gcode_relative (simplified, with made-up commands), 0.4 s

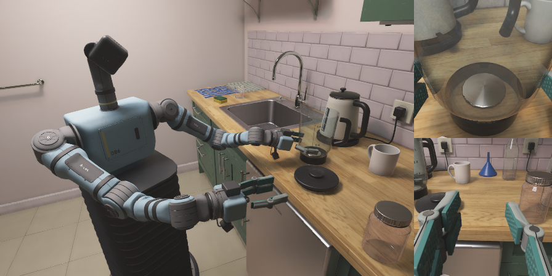R 608 150 150, 40 92 -7, 92 -40 0, 50. L 489 588 68, 57 77 -28, 80 -60 0, 118. Camera 877 -283 545, -69 58 -43, 67 74 -7

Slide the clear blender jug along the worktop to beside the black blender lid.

T1 G91 G1 X0.0 Y-0.1 Z0.0
T2 G91 G1 X30.2 Y6.0 Z-0.1 A0.1 B0.0 C-16.2 S109.0
